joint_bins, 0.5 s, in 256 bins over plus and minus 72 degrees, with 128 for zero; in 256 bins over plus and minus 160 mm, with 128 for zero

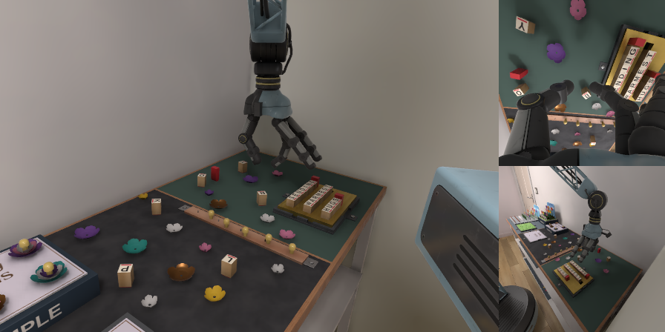R joints -61 62 -48 86 48 57 110, 695 386 100, -3 -6 -100, -34 -94 7, 28, tips 0 -27 176, 30 124 157, 0 24 178, -30 124 157. Torso joints 586. Base. Camera -102 374 394, 93 6 -37, 9 -99 6

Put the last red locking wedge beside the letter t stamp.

131 141 130 94 125 142 141 47 128 128 128 128 128 128 128 128 128 128 128 128 128 128 128 128
